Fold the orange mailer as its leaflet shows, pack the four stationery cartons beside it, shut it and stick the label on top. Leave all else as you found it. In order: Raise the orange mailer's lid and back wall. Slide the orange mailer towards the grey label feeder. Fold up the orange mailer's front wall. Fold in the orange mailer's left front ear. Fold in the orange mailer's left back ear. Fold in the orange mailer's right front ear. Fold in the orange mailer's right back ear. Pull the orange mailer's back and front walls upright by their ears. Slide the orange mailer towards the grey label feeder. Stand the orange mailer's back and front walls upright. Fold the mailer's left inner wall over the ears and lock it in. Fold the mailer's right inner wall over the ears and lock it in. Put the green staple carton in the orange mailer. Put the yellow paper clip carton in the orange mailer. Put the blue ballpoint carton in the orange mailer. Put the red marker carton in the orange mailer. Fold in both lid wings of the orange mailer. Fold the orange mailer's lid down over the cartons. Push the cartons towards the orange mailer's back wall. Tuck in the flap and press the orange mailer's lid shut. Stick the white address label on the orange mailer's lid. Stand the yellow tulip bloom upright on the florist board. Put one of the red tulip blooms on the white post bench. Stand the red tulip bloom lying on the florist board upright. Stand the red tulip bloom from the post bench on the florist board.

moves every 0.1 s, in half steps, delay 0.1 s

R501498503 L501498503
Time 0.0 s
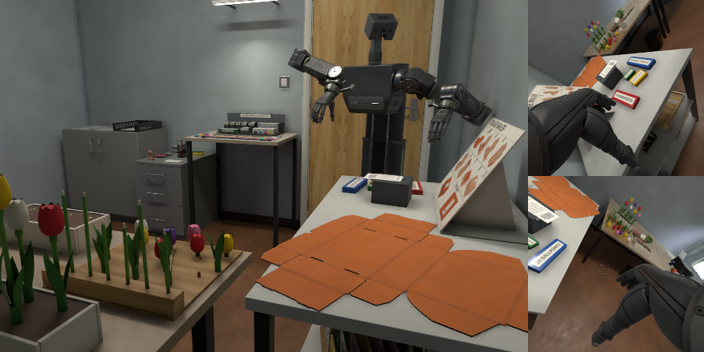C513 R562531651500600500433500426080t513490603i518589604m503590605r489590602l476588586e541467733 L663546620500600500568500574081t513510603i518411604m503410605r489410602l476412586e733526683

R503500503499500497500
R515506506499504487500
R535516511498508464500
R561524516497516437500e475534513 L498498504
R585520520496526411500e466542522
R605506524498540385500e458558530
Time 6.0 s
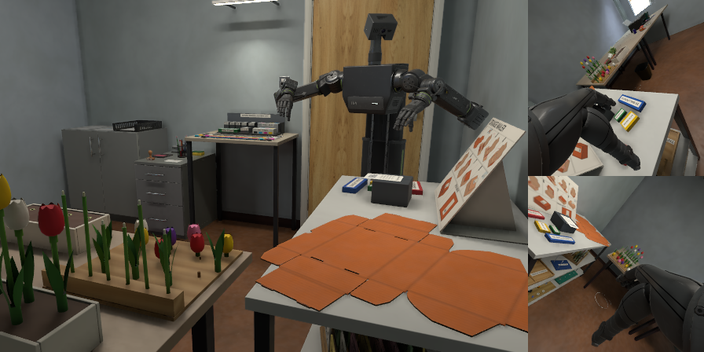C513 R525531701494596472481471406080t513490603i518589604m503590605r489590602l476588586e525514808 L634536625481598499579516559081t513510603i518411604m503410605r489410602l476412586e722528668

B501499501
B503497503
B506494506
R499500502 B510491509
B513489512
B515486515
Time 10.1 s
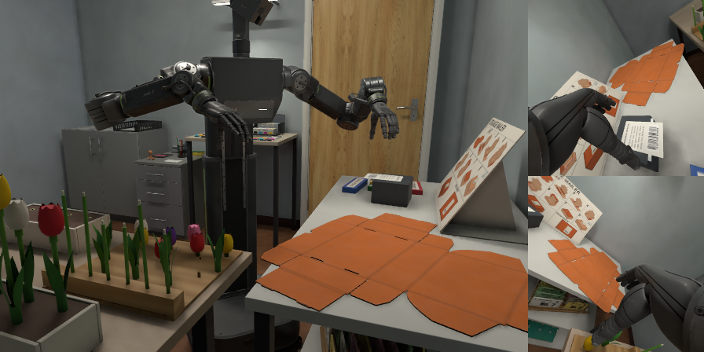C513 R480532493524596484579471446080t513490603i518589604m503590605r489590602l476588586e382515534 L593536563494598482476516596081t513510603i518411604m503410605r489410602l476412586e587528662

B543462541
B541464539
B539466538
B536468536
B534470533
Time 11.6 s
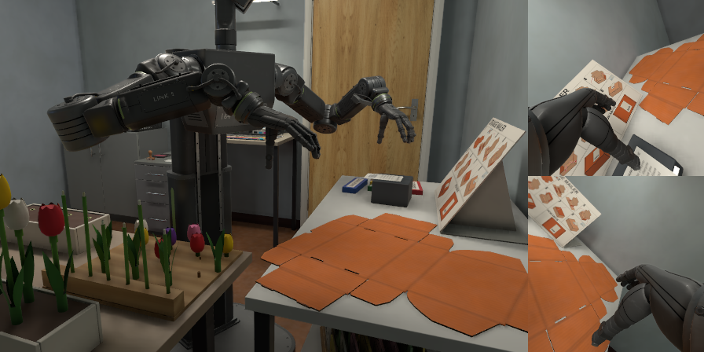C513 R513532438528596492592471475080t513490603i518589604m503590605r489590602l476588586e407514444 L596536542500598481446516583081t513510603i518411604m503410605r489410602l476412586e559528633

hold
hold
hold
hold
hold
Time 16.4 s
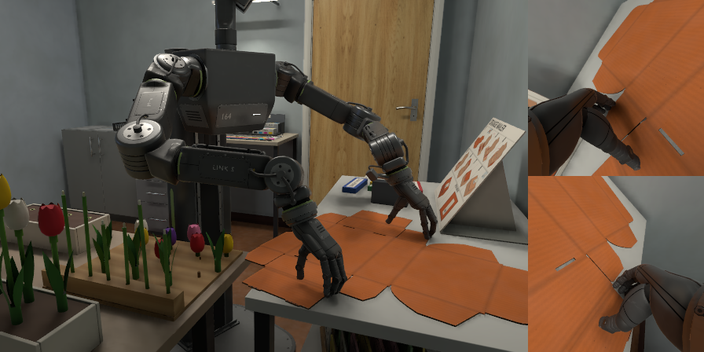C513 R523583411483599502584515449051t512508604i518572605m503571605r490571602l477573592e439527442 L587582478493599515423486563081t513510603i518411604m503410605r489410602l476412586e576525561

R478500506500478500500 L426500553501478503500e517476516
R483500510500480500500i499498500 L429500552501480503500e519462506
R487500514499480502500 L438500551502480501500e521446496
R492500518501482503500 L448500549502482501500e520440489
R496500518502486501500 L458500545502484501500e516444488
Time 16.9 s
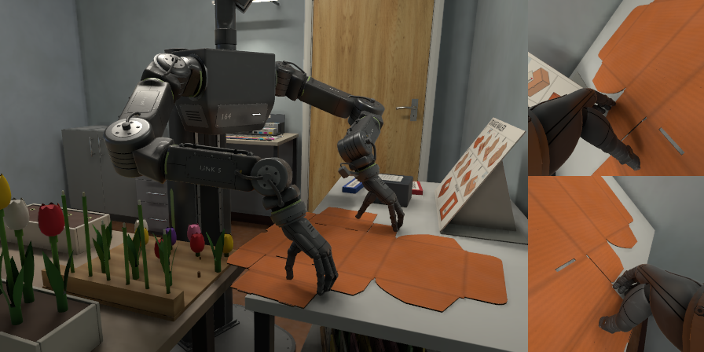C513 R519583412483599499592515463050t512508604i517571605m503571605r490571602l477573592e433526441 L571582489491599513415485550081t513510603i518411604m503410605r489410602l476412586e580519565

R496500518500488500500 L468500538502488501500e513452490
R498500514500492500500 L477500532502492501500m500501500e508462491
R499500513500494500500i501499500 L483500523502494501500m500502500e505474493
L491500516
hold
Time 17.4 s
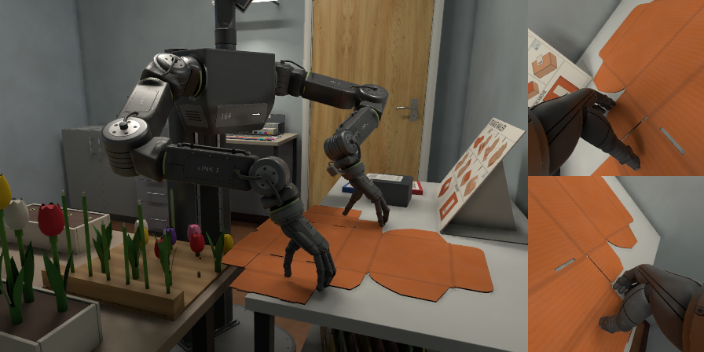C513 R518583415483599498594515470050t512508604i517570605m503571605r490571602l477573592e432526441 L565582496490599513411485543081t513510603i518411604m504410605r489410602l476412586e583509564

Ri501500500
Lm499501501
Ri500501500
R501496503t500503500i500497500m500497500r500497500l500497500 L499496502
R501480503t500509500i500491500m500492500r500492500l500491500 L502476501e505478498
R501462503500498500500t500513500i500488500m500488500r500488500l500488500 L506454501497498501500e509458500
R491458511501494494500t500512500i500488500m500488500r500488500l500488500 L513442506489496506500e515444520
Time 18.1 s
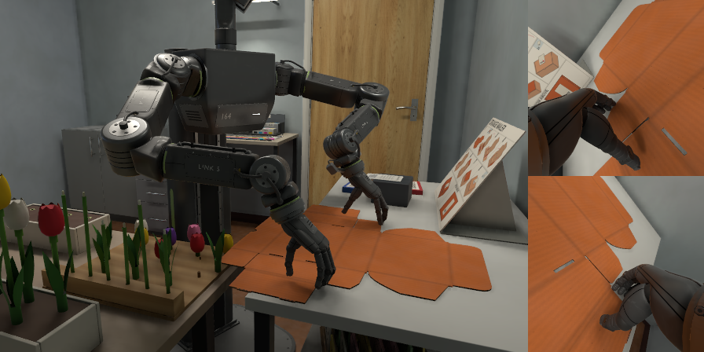C513 R519582416483599498594516470039t512513604i518564605m503566605r490566602l477566592e432526441 L565580496489599513411485543081t513510603i518411604m503411606r489410602l476412586e583508563

R479468523500488485500t500510500i500493500m500489500r500489500l500495500 L516442518476492509500m501499500e520454555
R461478544501478472500t500503500i500496500m500495500r500495500l500495500 L524446535457482518500
R448480563502468461500t500503500i500497500m500496500r500496500l500496500 L530450550437474525500
R440482576502464455500i500499500 L538454563421466531500
R440486583500466454500t501513496i499493498m500495498r500499500 L538460567410462535500
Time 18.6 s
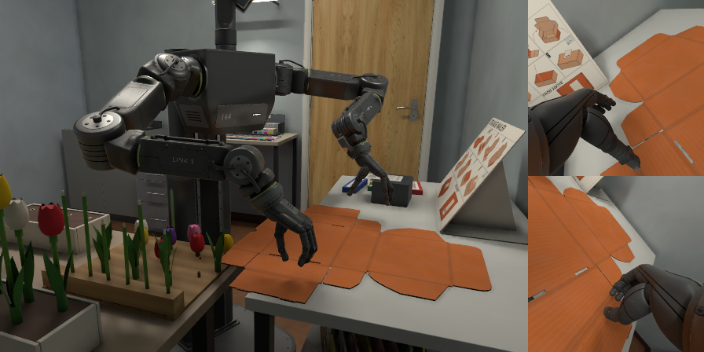C513 R513576423501600497599498485017t512523604i518554605m503554606r490554602l477556592e419523442 L570568501478596482408486536081t513510603i518411604m504410606r489410602l476412586e587500580

R447492590501474457500t500501500i500499500m500499500 L537466564410458537500
R459498598502482461500t501509498i500495499m500497499 L533472554417458535500
R472506612502488466500t500496502i500502501m500502501 L529482534431460533500
R482512621503490469500 L524488515446462533500
R489514609504492476500i500503501 L521494503458466532500
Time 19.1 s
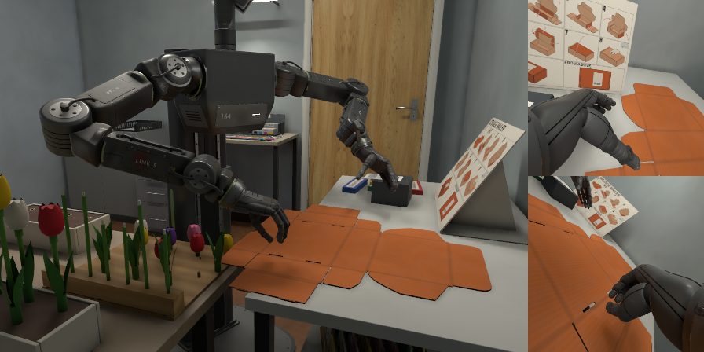C513 R504574442529596499596471501006t513531603i518550604m503551605r490553602l477555592e399517448 L577561510472563427404479519081t513510603i518411604m504410606r489410602l476412586e580504615

R494516589503494484500 L518494495466470533500e482538516
R496520568501496492500 L519496491469472536500e470564524
R497528551500498496500 L524496491468470543500e456586526
R498532534 L532498492465466550500e447594525
R498532519 L543500493465464559500e444592517
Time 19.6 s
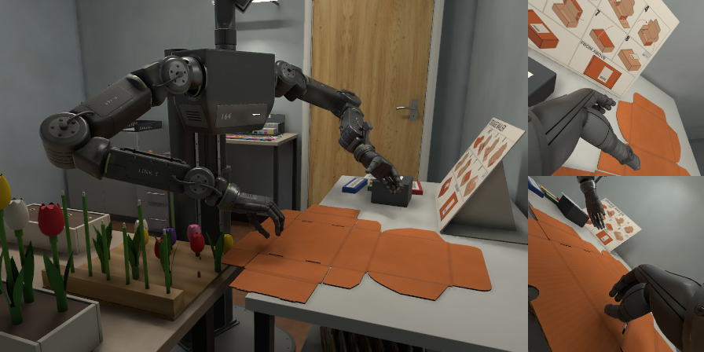C513 R503579462540591502591460504013t513527605i517552605m503553605r490553602l477555592e394525455 L582558507479530407412453505081t513510603i518411604m504410606r489410602l476412586e575514620

R499530508 L548504491464462567500e447588505
R498526504 L551508488463462573500e455578493
R499522502t500499500 L553514484465464579500e463572479
R499518502 L555522480467464584500e464572467
R500514500t501498500 L549528473472472579500e469570456
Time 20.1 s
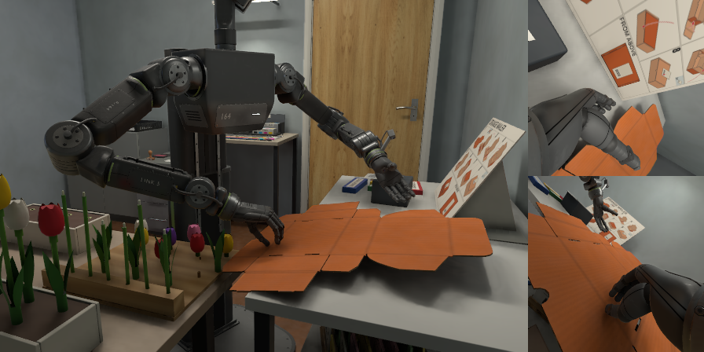C513 R503585463541591502591459504012t512528604i517552605m503553605r490553602l477555592e395529458 L592559505497500400443418502081t513510603i518411604m504410606r489410602l476412586e564532621

Rt501497500 L526530461483492554500e483552449
L503526449493512525500e498536445
Rt501496501 L485516439499522506500e507524440
L475508432500524500500
L471502426500522500500
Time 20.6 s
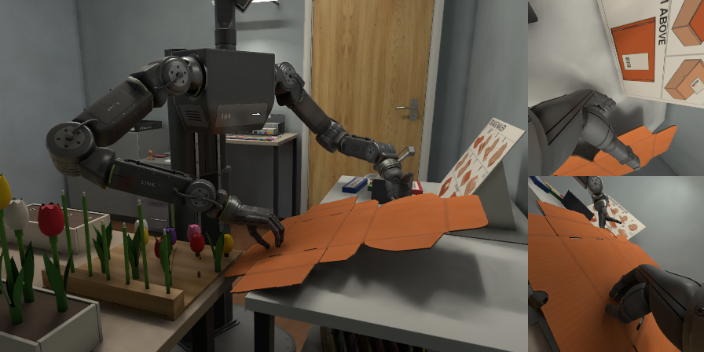C513 R504586463540591502591460504012t513527604i517552605m503553605r490553602l477555592e395530458 L597565494502489401477403511081t513510603i518411604m504410606r489410602l476412586e561543610

R501494503t500496501 L472500429500520500500
R507476503 L480498452
R519462506501500498500
R543460510500500491500
R569470513501500483500t500501500
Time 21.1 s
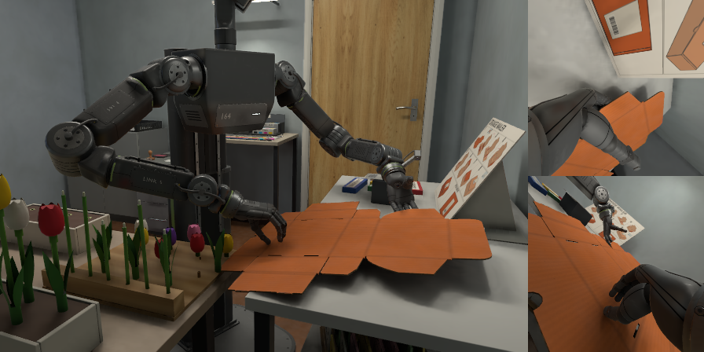C513 R506582464541591502591459504016t513524605i517552605m503553605r490553602l477555592e395530458 L593565483491489401478403513081t513510603i518411604m504410606r489410602l476412586e563545599

R588480513501500474500t500502500
R589490511501500472500
R565502507501500478500
R535516505
R514534502
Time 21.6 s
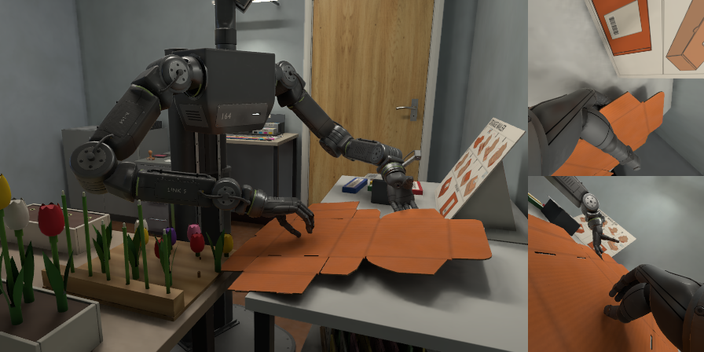C513 R522579465554584503584446504014t513525605i517552605m503553605r490553602l477555592e406541460 L593565483491489401479403513081t513510603i518411604m504410606r489410602l476412586e563545599

R506542501
R502536501
hold
Rt499488503 Li500502501
Rt498484504 L498500499
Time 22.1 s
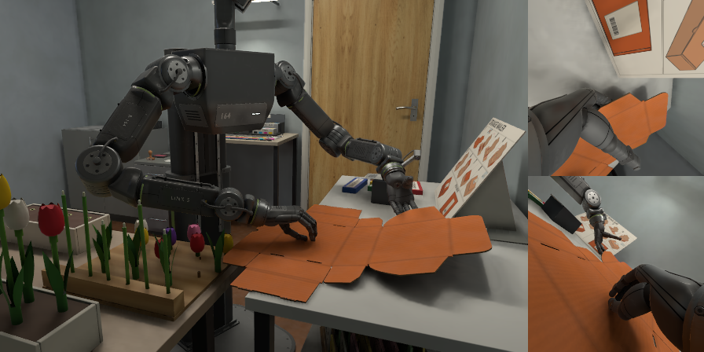C513 R524584466556583503583444504002t514537601i517552605m503553605r490553602l477555592e409543461 L593565483491489401478403513081t513510603i518410604m504410606r490410602l477411585e563545599

Rt498481505
Rt498479506 L496496498499504497500
R500512500t498476506 L489488491495510487500i499501501
R500514500t498474506 L481476487490518474500l499501501
Rt498472505 L471464492487526464500
R497516501t498470505 L460454502485532454500i499501500
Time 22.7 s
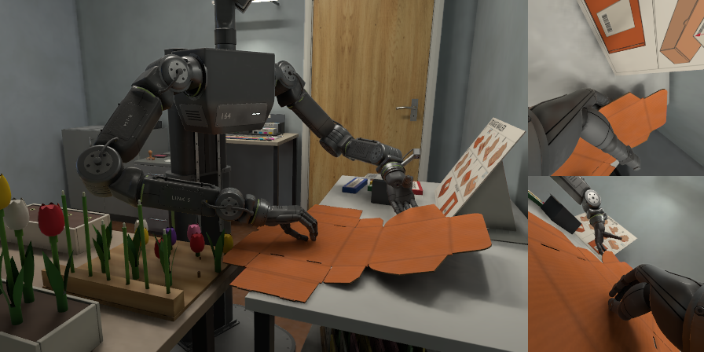C513 R524584466557582503582443504003t513537601i517552605m503553605r490553602l477555592e409543460 L591563482485487402472405517081t513510603i518411604m504410606r490409602l476412586e564545599

Rt499468505 L443448514485536445500m499501500
Rt499465504 L430446524485538439500m499502500l501500500
Rt499463504 L420452528490540434500i498500500
Rt500462504 L415462530492542433500m499502500e521456542
Rt500460503 L415470530494544434500e521454536
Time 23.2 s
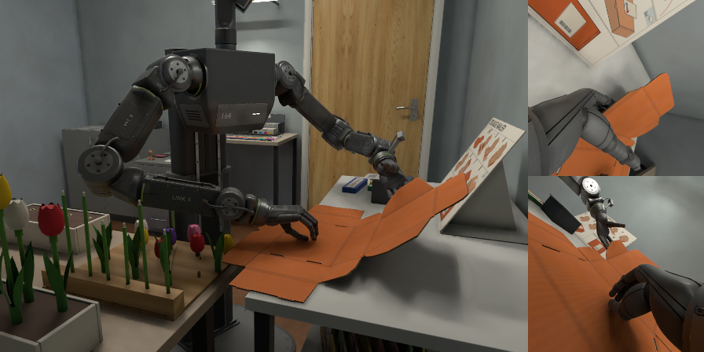C513 R525584466557582503582443504004t512536601i517552605m503553605r490553602l477555592e409543461 L579553486456491411443426536081t513510603i519412604m504409605r490410602l477412586e567539606

Rt500459503 L417480529494544438500m498503500e521456531
Rt501458502 L423488527495542443500e518460523
L428498525494542445500
Rt502459501 L433506523490540448500
Rt502460502 L438512521489540449500
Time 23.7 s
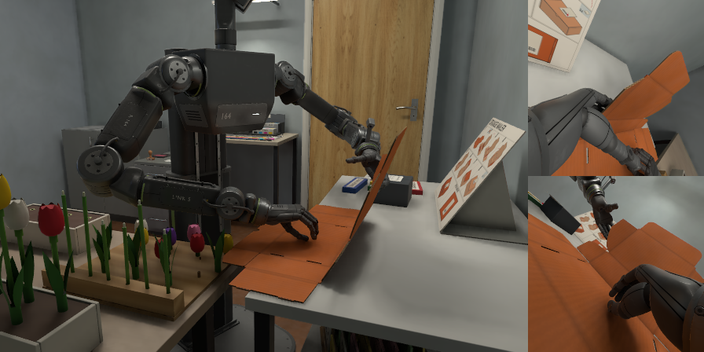C513 R525584466557582503582443504005t512534603i517552605m503553605r490553602l477555592e409543460 L562550493432514428430459558081t513510603i517410604m503410604r490410602l477412586e571530613

Rt503460502 L441518520492538448500i500502501m499502501
Rt503461502 L444522519495536447500
L444528517497536446500i500502501m500502501
Rt504461502 L448530514500534445500
L455532513501532448500i500502501
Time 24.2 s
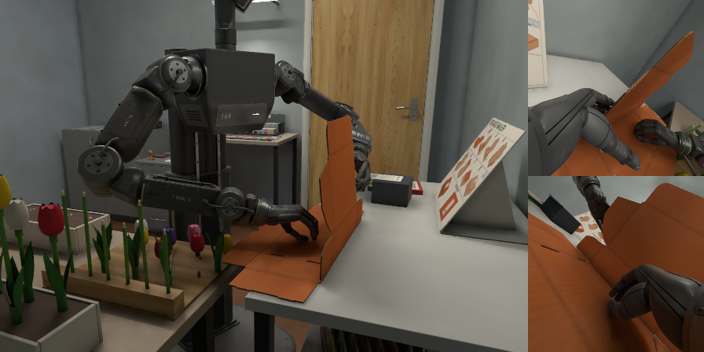C513 R525584466557582503582443504005t513534602i517552605m503553605r490553602l477555592e409543460 L550555499426540447439490578081t513510603i517411604m502411605r490410602l477412586e572526614

L460532511502530451500m500500501
L467532510504530456500
Rt504460503 L471532507507528459500i500501500
Rt504459503 L476530505508526462500
L479530504510524463500m500499500
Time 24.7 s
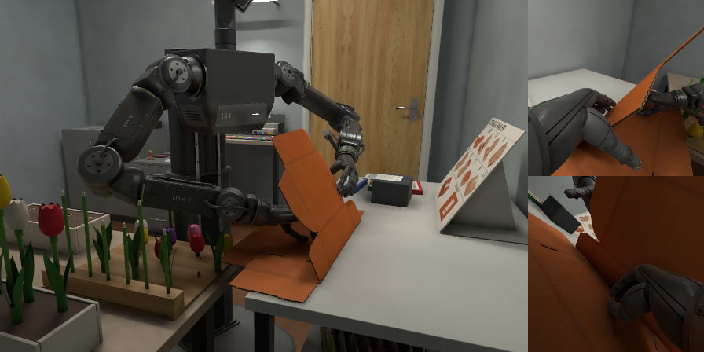C513 R525584465557582503582443504006t513534601i517552605m503553605r490553602l477555592e409543460 L543563502435567464458509590081t513510603i517412605m503411606r490410602l477412586e573527612

Rt504458503 L481528505512524464500
L483524504511522465500i500499500
Rt504459502 L488518503508516471500m500500499
L494512499m500500499
L499508497504498502500
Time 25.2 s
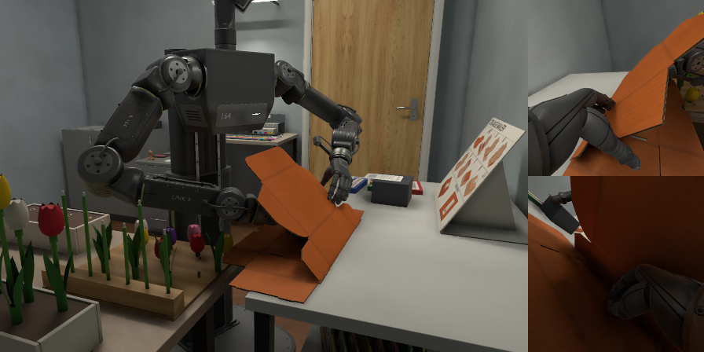C513 R525584465557582503582443504005t513534602i517552605m503553605r490553602l477555592e409543460 L540568503449583477475511596081t513511603i518411604m503410606r490410602l477412586e574529608

Rt502476504i500498499m500499499 L509502495502486521500
Rt501496502i500493498m500496499 L522494490499470541500i500502501
R495518502t501507497i500489496m500494497 L536486487498456560500
Rt501509496i499489496m500494498 L552482486500444574500m500500501
Rt499485506i500505502m500504501 L566480485505436583500
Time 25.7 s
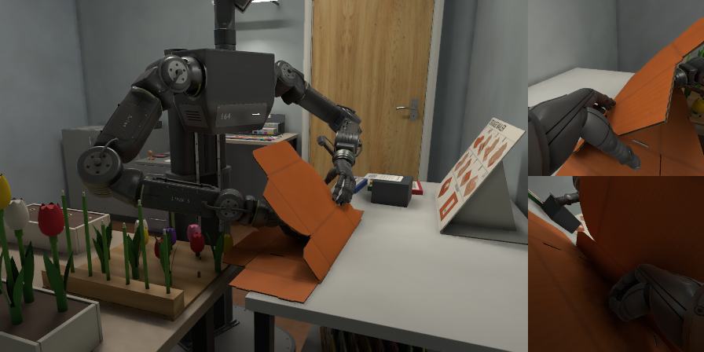C513 R524585465557582503582443504000t514538600i518548604m503550605r490553602l477555592e409544461 L542568502443578473466508594081t513511603i518411604m504410605r490410602l477412586e573529610

Rt499481507i500506502 L574480487512432586500m500501501
Rt499482506m500506502 L578482491517438582500
Rt499480506m500502501 L582486501516454562500
Rt499477507 L585490520516474538500i500499500
Rt499475507 L587492551518500508500
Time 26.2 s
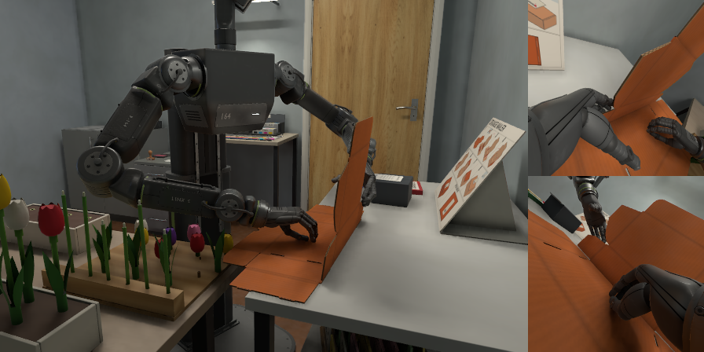C513 R524585466556583503582444504000t514540599i518552606m503553605r490553602l477555592e409544461 L556563498426539445433469568081t513510603i518412604m504410606r490410602l477412586e571529613

Rt499472507 L576494571518518488500
Rt499470506 L548494554
Rt499467506 L521496527
Rt499465505 L504498506502504496500
Rt499463504
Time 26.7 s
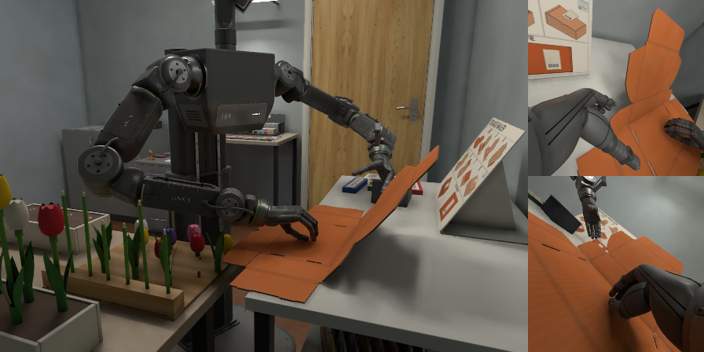C513 R525584466557582503582443504003t513538602i518553606m503553605r490553602l477555592e409543461 L572562509424542451435459564081t513510603i518412605m504411606r490410602l477412586e573521618

Rt500461503 L498500499
Rt500459503
R496512500t500456502i500503500m500502500r500503500l500503500 L497500501501506494500
R496496500t501451499i500508500m500508500r500508500l500509500 L492496509503526473500
R494478499500500504500t502446497i500513500m500513500r500513500l500513500 L483494514506548452500
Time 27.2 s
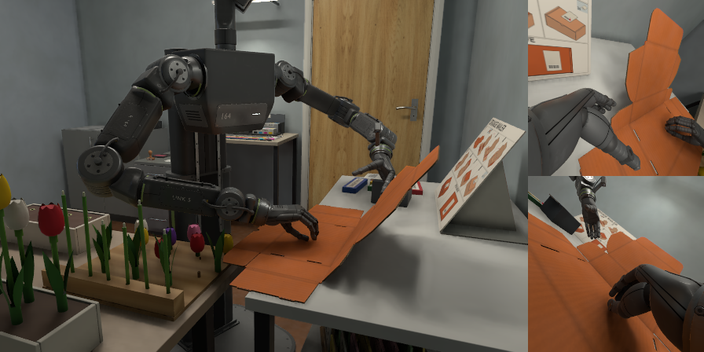C513 R525584466557582503582443504005t513535603i518553606m503554605r490554602l477555592e409543460 L572562509424544452436460565081t513510603i518412605m504411606r490410602l477412586e573521618

R492468494499498508500t503445494i500517500m500516500r500517500l500517500 L470492518505558439500
R491464490499494513500t502449489i500518500m500518500r500514500l500516498 L459494513501560433500
R491464481497492521500t502456485i500518500m500518500r500516500l500514496 L447496505498556431500
R492462473494488528500t500467482i500517499m500518500r500516500l500512495 L435500493491554431500
R490458463493484536500t497500499i500511498r500515499e530422432 L419504482485550430500
